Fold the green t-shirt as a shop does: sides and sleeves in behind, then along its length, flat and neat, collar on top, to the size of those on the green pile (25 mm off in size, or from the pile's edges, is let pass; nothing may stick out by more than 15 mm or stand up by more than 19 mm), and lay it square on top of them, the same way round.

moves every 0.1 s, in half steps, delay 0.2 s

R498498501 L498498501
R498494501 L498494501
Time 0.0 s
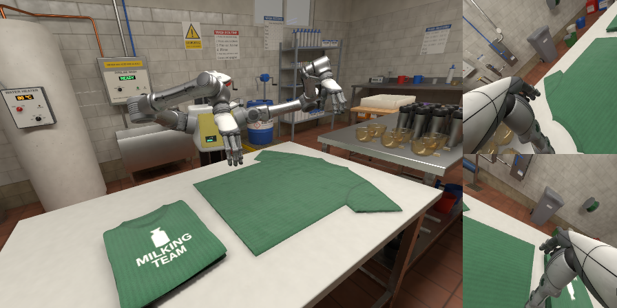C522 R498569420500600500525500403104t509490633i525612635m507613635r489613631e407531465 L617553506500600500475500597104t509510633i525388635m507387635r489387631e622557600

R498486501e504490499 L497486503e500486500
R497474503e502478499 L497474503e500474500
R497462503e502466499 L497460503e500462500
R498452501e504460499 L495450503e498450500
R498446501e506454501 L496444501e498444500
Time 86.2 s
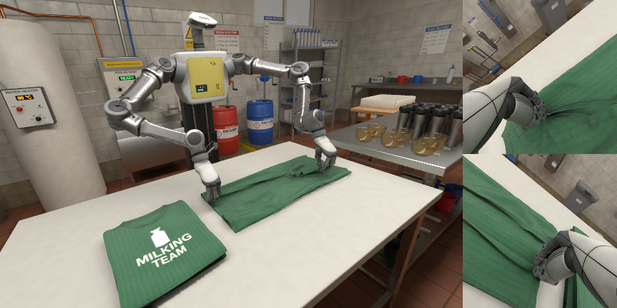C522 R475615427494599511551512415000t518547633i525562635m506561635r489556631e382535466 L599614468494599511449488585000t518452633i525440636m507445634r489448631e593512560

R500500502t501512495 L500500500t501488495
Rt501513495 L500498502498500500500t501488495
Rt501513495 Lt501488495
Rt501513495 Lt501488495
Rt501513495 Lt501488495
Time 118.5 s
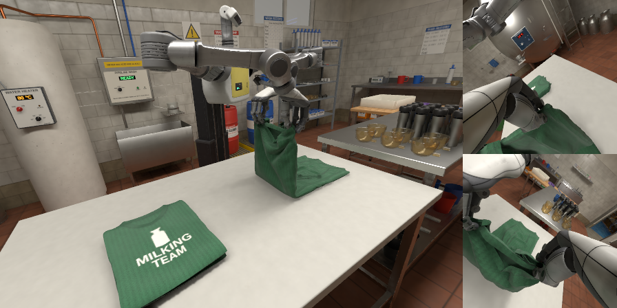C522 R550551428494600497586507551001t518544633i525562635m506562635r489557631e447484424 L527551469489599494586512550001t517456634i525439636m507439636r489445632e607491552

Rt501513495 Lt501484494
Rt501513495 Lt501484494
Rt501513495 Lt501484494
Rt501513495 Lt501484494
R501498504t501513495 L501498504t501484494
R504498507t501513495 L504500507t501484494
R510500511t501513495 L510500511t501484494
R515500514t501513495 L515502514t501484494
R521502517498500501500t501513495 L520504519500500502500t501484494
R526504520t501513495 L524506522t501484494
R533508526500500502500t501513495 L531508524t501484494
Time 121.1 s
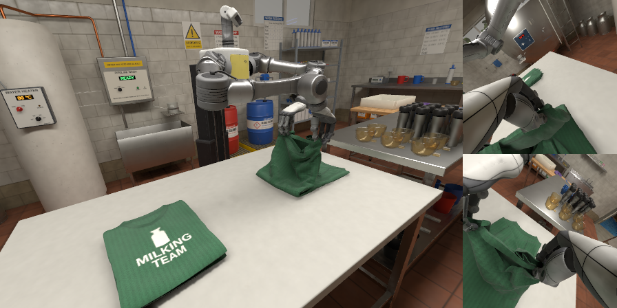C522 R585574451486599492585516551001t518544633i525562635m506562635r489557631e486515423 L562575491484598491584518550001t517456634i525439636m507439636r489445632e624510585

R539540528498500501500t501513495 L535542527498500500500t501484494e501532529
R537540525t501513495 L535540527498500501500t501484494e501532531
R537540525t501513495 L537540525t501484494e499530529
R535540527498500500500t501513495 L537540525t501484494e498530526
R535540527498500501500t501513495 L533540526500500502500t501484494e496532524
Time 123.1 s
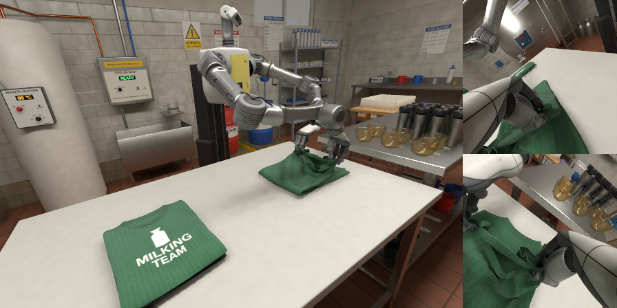C522 R609602466483598490584520550001t518544633i525562635m506562635r489557631e513535437 L585602506481597488584523550001t517456634i525439636m507439636r489445632e623528603

Rt501513495 L500496502t501484494
Rt501513495 Lt501484494
Rt501513495 Lt501484494
Rt501513495 Lt501484494
Rt501513495 Lt501484494
Rt501513495 Lt501484494
R500498502t501513495 L499500504t501484494
R503502505t501513495 L503502505t501484494
R506506508t501513495 L506506508500500498500t501484494
R514512511500500498500t501513495 L514512511503500497500t501484494
R520516513501500496500t501513495 L519518517503500497500t501484494
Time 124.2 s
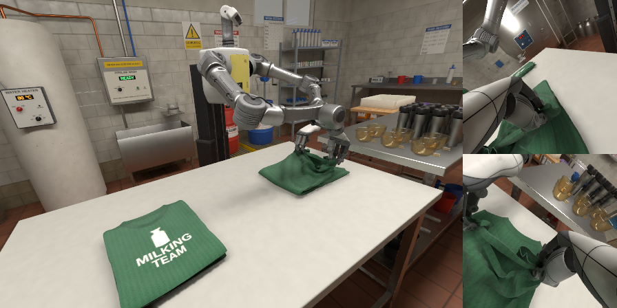C522 R609603466483598490584520550001t518544633i525562635m506562635r489557631e514535438 L586603506481597488584523550001t517456634i525439636m507439636r489445632e623529604

R523520516501500496500t501513495 L523520518503500497500t501484494
R523518518501500496500t501513495 L523518518503498495500t501484494
R525518518501500496500t501513495 L525518518503498495500t501484494
R525518518503500497500t501513495 L524518520501500494500t501484494
R525516518503500495500t501513495 L522516520503500495500t501484494e502498500
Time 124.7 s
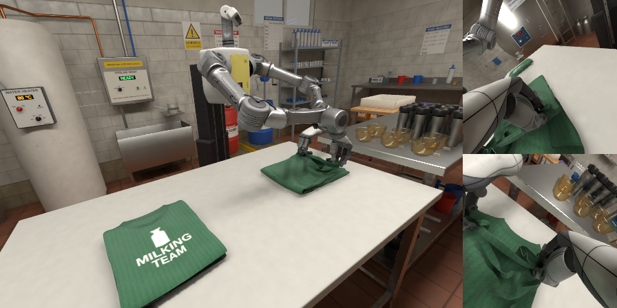C522 R616608470485598491585517550001t518544633i525562635m506562635r489557631e518539442 L592608510485598491584518551001t517456634i525439636m507439636r489445632e623529606

R525514516502500492500t501513495 L523514518504500493500t501484494e502494499
R523512516502500492500t501513495 L523512518504500493500t501484494e502496499
R518510512503500495500t501513495 L519510515503500495500t501484494
R512506511503500497500t501513495 L514506511503500497500t501484494
R506502508501500496500t501513495 L506502508501500496500t501484494
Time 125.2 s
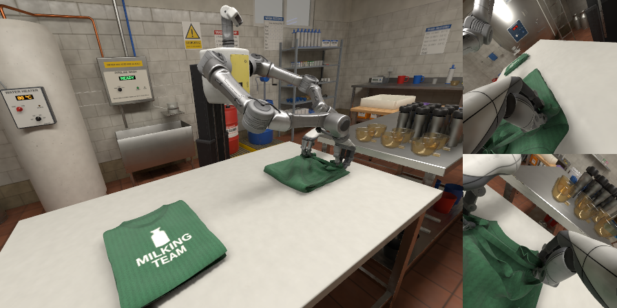C522 R622612474490599493585512551001t518544633i525562635m506562635r489557631e522542447 L598612514489599494585512551001t517456634i525439636m507439636r489445632e624529607

Rt501513495 L501500504t501484494
Rt501513495 Lt501484494
Rt501513495 Lt501484494
Rt501513495 Lt501484494
Rt501513495 Lt501484494
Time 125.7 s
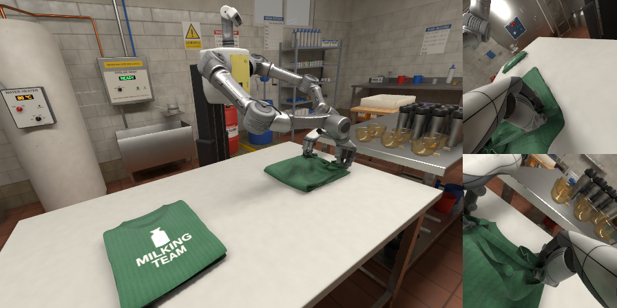C522 R624613475491599494585510551001t518544633i525562635m506562635r489557631e523543448 L600613516491599494585510551001t517457634i525439636m507439636r489445632e624528608

Rt501513495 Lt501484494
Rt501513495 Lt501484494
Rt501513495 Lt501484494
Rt501513495 Lt501484494
Rt501513495 Lt501484494
Rt501513495 Lt501484494
Rt501513495 Lt501484494
Rt501513495 Lt501484494
Rt501513495 Lt501484494
R500498502t500510497i499492498m500496499 Lt501485494
R501498502502500499500t500507498i499494498m500497499 L501498502502500499500t501491497i499506498m499504498r500498500
R503498503503500495500t500507498 L503498503503500495500t500500499i500501499m500500499r500494500
R501498502504500493500t500503498i500497498m500499499r500503500 L503498503504500493500t499506500i500497499m500497499r500492499
R501496504504500493500t499497500i500501500m500501500r500506500 L501498504504500493500t499504501i500498500m500499500r500495500
R501498504503500495500t499492501i500504500m500505500r500509500 L501498504503500495500t499507501i500495501m500495500r500494500
R501498504503500495500t499494501i500503500m500503500r500506500 L501498504503500495500t499504500i500497500m500497500
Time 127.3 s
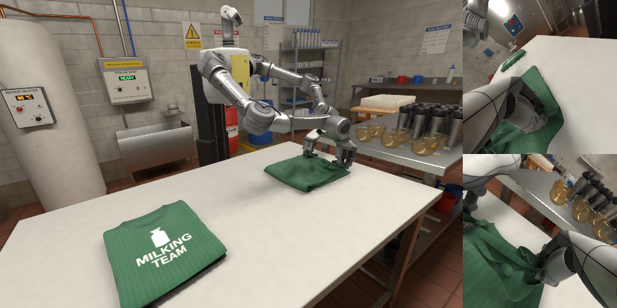C522 R625613475495600497586506551003t517543633i525562635m506562635r489558631e522544448 L601613516495600497586506551007t517461634i525438635m507437635r489438631e624526607

R501498504503500495500t499492501i500506500m500505500r500506500 L503498503503500495500t499505500i500495500m500495500r500494500
R503498503503500495500t500497500i500502500m500502500r500502500 L501498502503500495500t500500499i500499500m500499500r500499500
R503498503504500493500t499496500i500504500m500505500r500505500 L501498502504500493500t500503500i500497500m500497500r500497500
R501498504504500493500t500499500i500502500m500502500r500502500 L501498504504500493500t500502500
R501498504501500494500t499496500i500505500m500505500r500505500 L503498505503500495500t499505500i500495500m500495500r500495500
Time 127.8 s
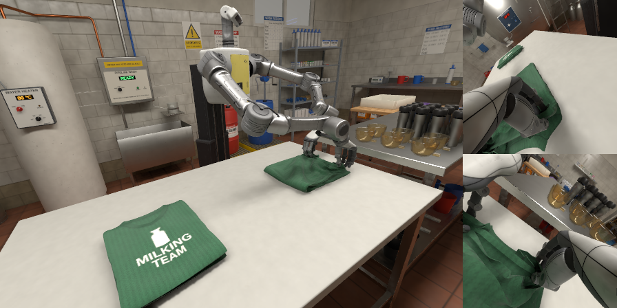C522 R626613476500600500586500551017t516534634i525567635m506567635r489568631e520545448 L602613517500600500586500551017t516466634i525433636m507433636r489432631e625524605

R503498505501500494500t500498500i500502500m500502500r500502500 L503498505501500494500t500502500i500498500m500498500r500498500
R503498505503500495500t499495500i500505500m500505500r500505500 L503498505503500495500t499504500i500496500m500496500r500496500
R503498505503500495500t499495500i500505500m500505500r500505500 L503498505503500495500t499505500i500495500m500495500r500495500
R507496506 L507496506
R510496509 L510496509
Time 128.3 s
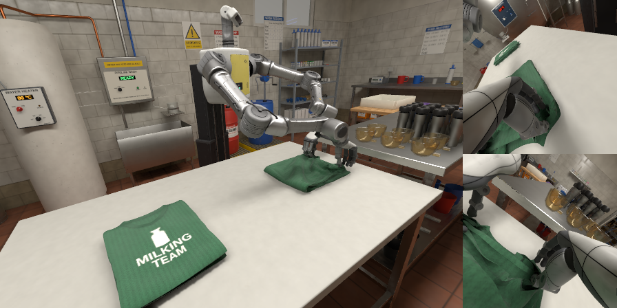C522 R627613477505600503586494551028t515529634i525573635m506573635r489574631e519547448 L603613518505600503586494551028t515471634i525428635m507427635r489427631e626522605

R514496511 L514496509
R514496511 L512496511
R512496511 L512496511
R508492508 L510492509
R503482505 L505482505e504486499
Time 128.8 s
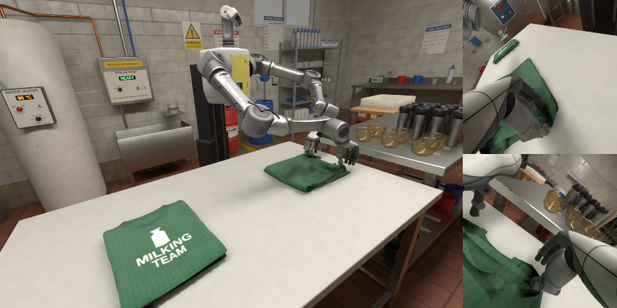C522 R631613479506600503586493551034t514526634i525576635m506577635r489577631e522546451 L607612520506600503586494551035t514475634i525424635m507424636r489423631e626522607

R500468502 L500468502
R498452501 L498454501
R498444501e504472482 L498446501
R498442501 L498442501
R500450502 L498450501
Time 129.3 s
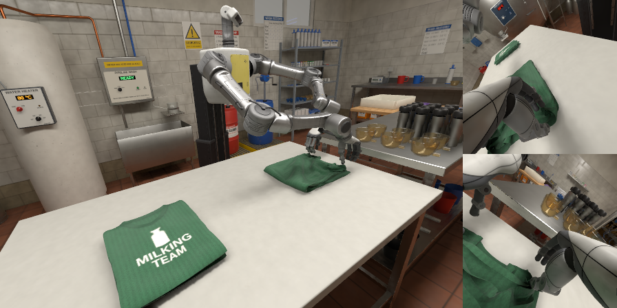C522 R632605480506600503586493551034t514526634i525576635m506577635r489577631e523543448 L608605520506600503586493551035t514475634i525424635m507424636r489423631e628515609

R498470501 L500472500
R498490501 L498492501
hold
hold
L498498501500496500500
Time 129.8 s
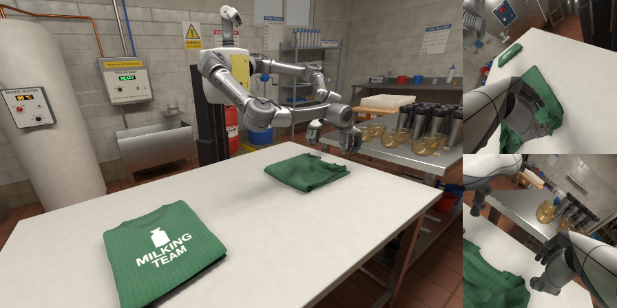C522 R632597480506600503586493551034t514526634i525576635m506577635r489577631e523540446 L608597521506600503586493551035t514475634i525424635m507424636r489423631e629512610

L497498503500488500500
L497498505498478500500
L496496507498468500500e503492521
L496496509498464500500
L494496509498462501500
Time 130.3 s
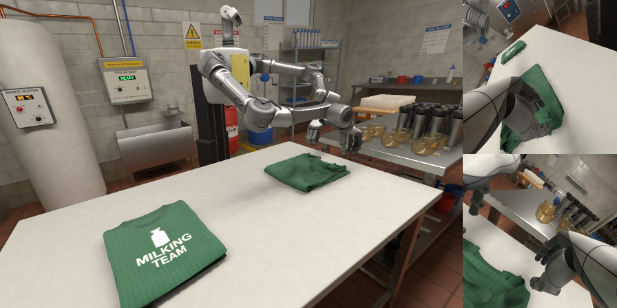C522 R632597480506600503586493551034t514526634i525576635m506577635r489577631e523540446 L608597521505600504579494561035t514475634i525424635m507424636r489423631e630511614

L494496509496462501500
L494496509496462499500
L494496509498462500500
L494496509498462501500
L494496507498462501500
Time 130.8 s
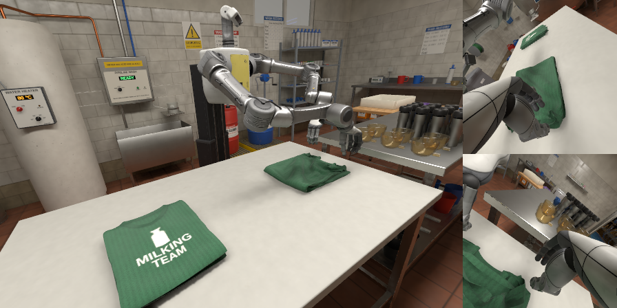C522 R632597480506600503586493551034t514526634i525576635m506577635r489577631e523540446 L607596523504600503554495584035t514475634i525424635m507424636r489423631e629512623

L494498509498462500500
L494498509496462499500
L494496509496462499500
L494496507498462501500
L494498507498462501500
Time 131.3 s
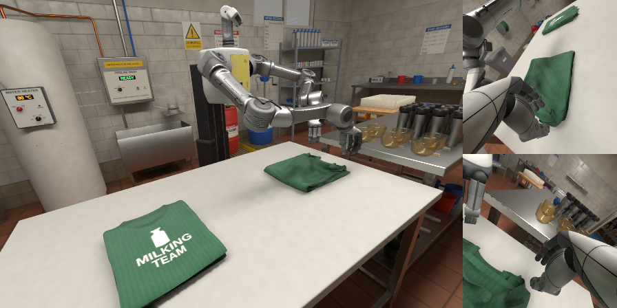C522 R632597480506600503586493551034t514526634i525576635m506577635r489577631e523540446 L606596525502600502521497598035t514475634i525424635m507424636r489423631e625525633

L494498507498462500500
L494496507498462500500
L492496506498462500500
L492498508498462500500
L494498509498464500500
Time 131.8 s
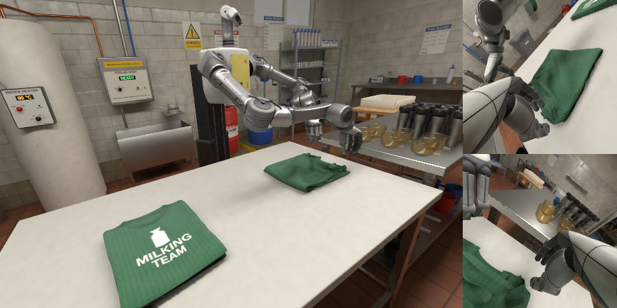C522 R632597480506600503586493551034t514526634i525576635m506577635r489577631e523540446 L605595527500600501486499599035t514475634i525424635m507424636r489423631e618537638

L494496507498466500500
L495498505500474500500
L497498503500482500500
hold
hold
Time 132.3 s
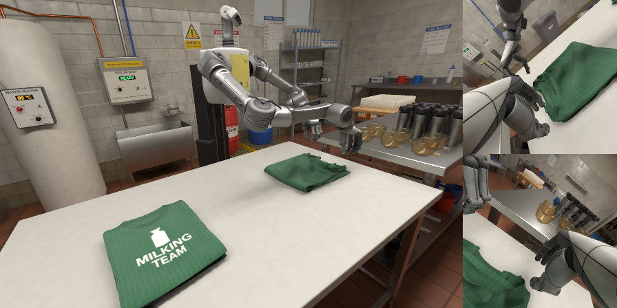C522 R632597480506600503586493551034t514526634i525576635m506577635r489577631e523540446 L604595528499600500457500590035t514475634i525424635m507424636r489423631e612546638

hold
R494498501
R488498497
R479498495500500502500
R469498491499502504500
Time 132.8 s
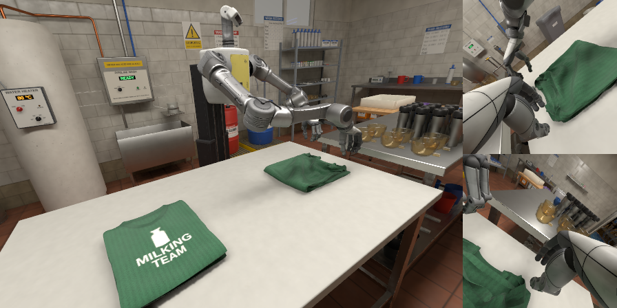C522 R631597480506600503586493551034t514526634i525576635m506577635r489577631e522540445 L604595528500600500456500590035t514475634i525424635m507424636r489423631e612547638

R460498488497502503500
R454498487497502505500
R448500486497502505500
R446500483497500505500
R444500483496500507500
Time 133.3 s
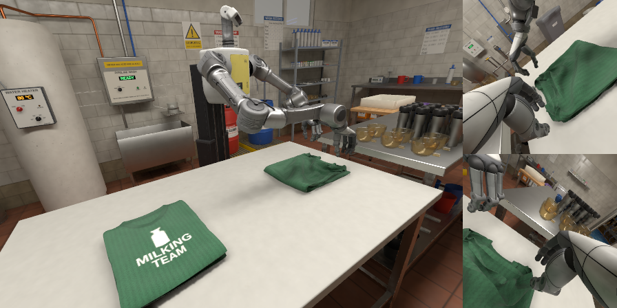C522 R621597476502600501587498550034t514526634i525576635m506577635r489577631e514540441 L604595528500600500456500590035t514475634i525424635m507424636r489423631e612546638

R446500485496502507500
R447502488498502508500 L498498501
R447502488498502508500
R448502486496502507500
R450502486497502505500
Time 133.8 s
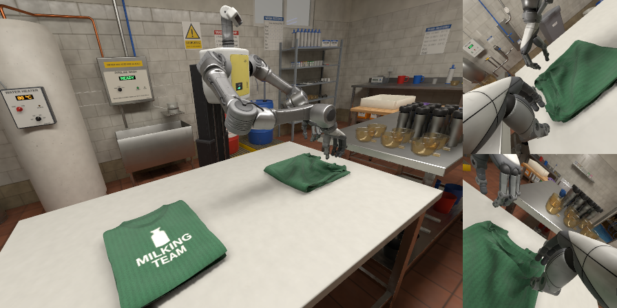C522 R607598472496600498587504549034t514526634i525576635m506577635r489577631e503538435 L604595528500600500456500590035t514475634i525424635m507424636r489423631e612546638

R447506488497502505500
R444510487497504505500
R444514487499504506500
R445518489499504506500
R451522491499504506500
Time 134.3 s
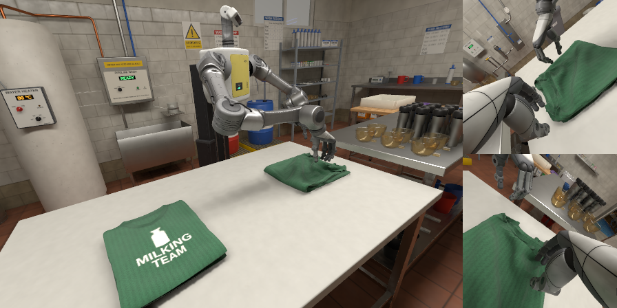C522 R593600468492600495588510546034t514526634i525576635m506577635r489577631e492537432 L604595528500600500456500590035t514475634i525424635m507424636r489423631e612546638

R461524493497504505500
R476524496
R492522500
R501526502500500502500
R507526504
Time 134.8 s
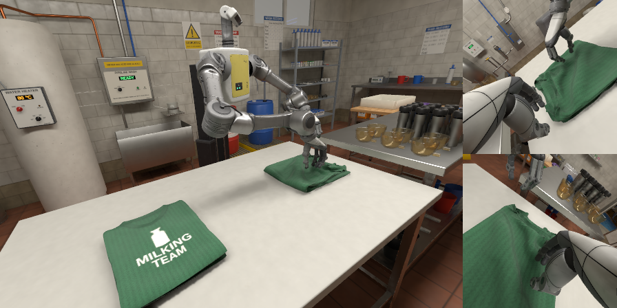C522 R584607466488599494589513543034t514526634i525576635m506577635r489577631e486539432 L604595528500600500456500590035t514475634i525424635m507424636r489423631e612546638

R513522505
R517514506
R522508509
R528502511
R536500515
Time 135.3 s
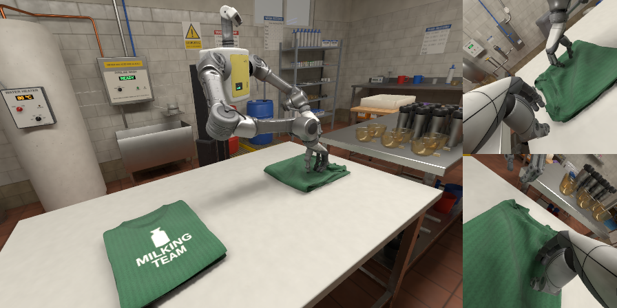C522 R588612467487599494589514544034t514526634i525576635m506577635r489577631e490542434 L604595528500600500456500590035t514475634i525424635m507424636r489423631e612546638

R540498513
R540500515
R538500513
R536500513
R534500512
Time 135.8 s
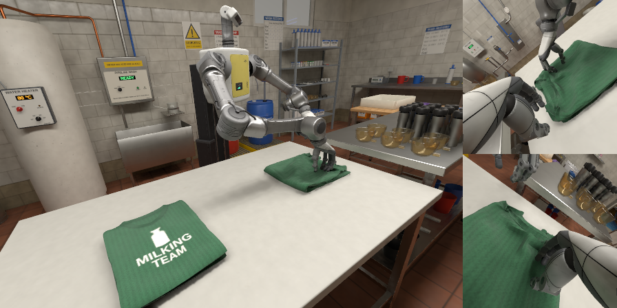C522 R599613470487599494589514543034t514526634i525576635m506577635r489577631e500544438 L604595528500600500456500590035t514475634i525424635m507424636r489423631e612546638

R529498509
R523498507
R515498506
R509498504
hold
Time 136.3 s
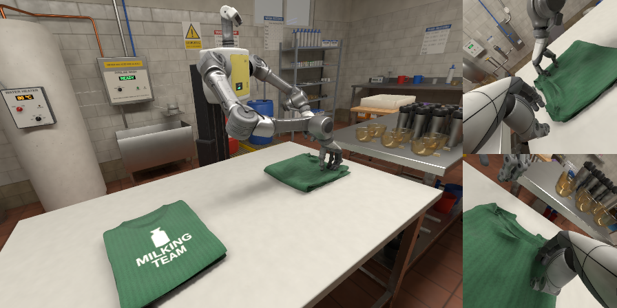C522 R606613472487599494589514544034t514526634i525576635m506577635r489577631e507545441 L604595528500600500456500590035t514475634i525424635m507424636r489423631e612546638

hold
R498498501
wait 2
R501498502
R505498503
R513500505
R519500507
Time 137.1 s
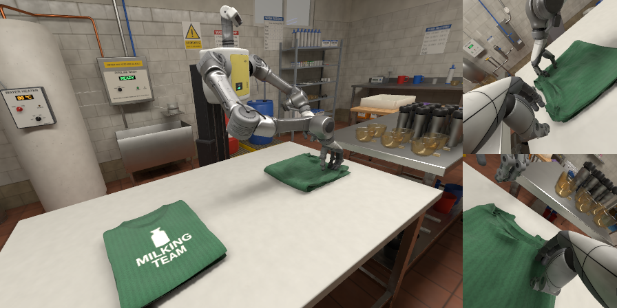C522 R607613472487599494589514543034t514526634i525576635m506577635r489577631e508545441 L604595528500600500456500590035t514475634i525424635m507424636r489423631e612546638

R525500508
R527500508
R529500509
R529500509
R529498507
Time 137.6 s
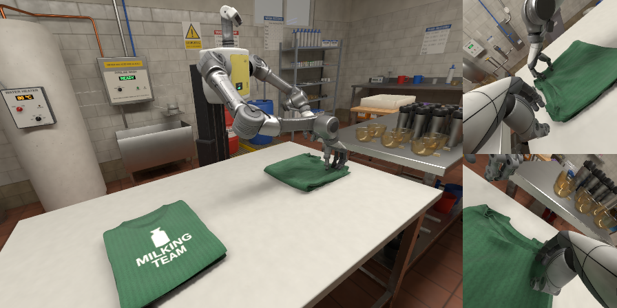C522 R613614474487599494589514543034t514526634i525576635m506577635r489577631e515545445 L604595528500600500456500590035t514475634i525424635m507424636r489423631e612546638

R529498507
R529498507
R531498509
R531498509
R529498509
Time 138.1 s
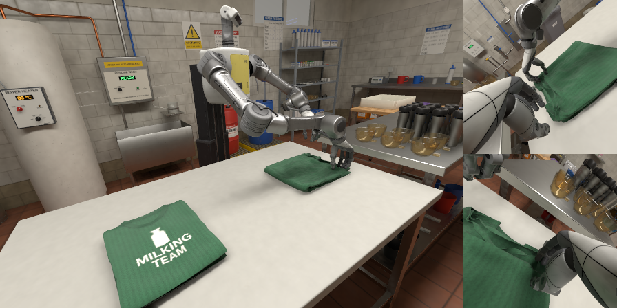C522 R621614476487599494589514543034t514526634i525576635m506577635r489577631e522544449 L604595528500600500456500590035t514475634i525424635m507424636r489423631e612546638

R527498506
R527498506
R525496508
R524494510
R523486507
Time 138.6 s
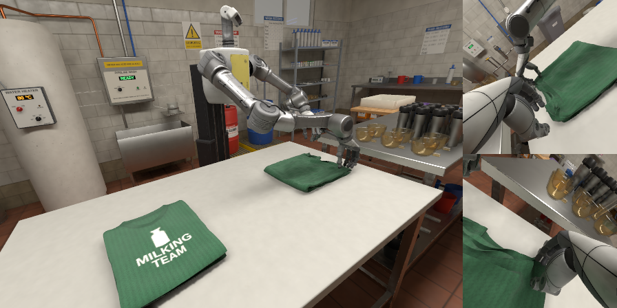C522 R630614478487599494589514544034t514526634i525576635m506577635r489577631e530543454 L604595528500600500456500590035t514475634i525424635m507424636r489423631e612546638

R519482507
R507474504501498496500
R498468501504496493500
R492464500504494491500e489488479
R490466500504494493500
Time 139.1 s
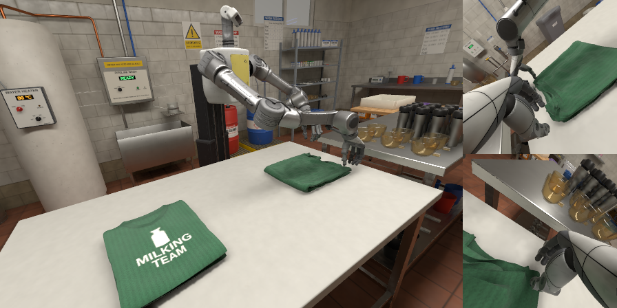C522 R635610479489599494589513544034t514526634i525576635m506577635r489577631e532541455 L604595528500600500456500590035t514475634i525424635m507424636r489423631e612546638

R490472500
R491482502502498499500
R494490501500498498500
hold
hold
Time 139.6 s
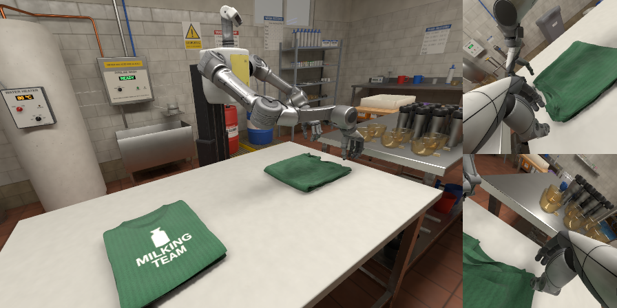C522 R633603479494600496587507548034t514526634i525576635m506577635r489577631e529539450 L604595528500600500456500590035t514475634i525424635m507424636r489423631e612546638

hold
Rt499497500i500503500m500503500r500503500 L496498499500498500500
R498498500502498499500t499494500i500505500m500505500r500505500 L495498497500494500500
R497496497502494499500 L492498492500490500500e498508483
R496496493501492496500 L490500489500486500500e495512476
R496494493501492496500i500501500 L487500485500480500500
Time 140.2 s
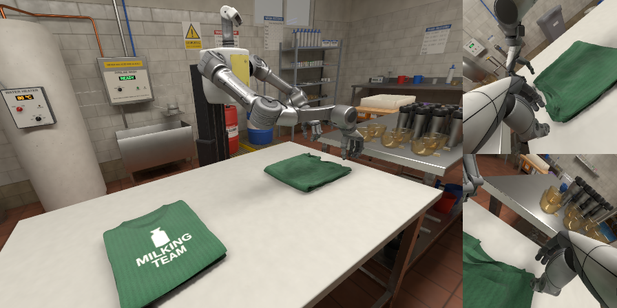C522 R633603479494600497587506549042t514522634i525580635m506580635r489581631e529539450 L603595528499600500454500589035t514475634i525424635m507424636r489423631e612548637

R496496493503492497500 L486500482502474500500
R496494493503492497500 L482500479502470500500
R496496493503492497500 L481502477502468500500
R494496492503492497500 L481502477502466500500
R496496493501492496500 L483502477502464500500
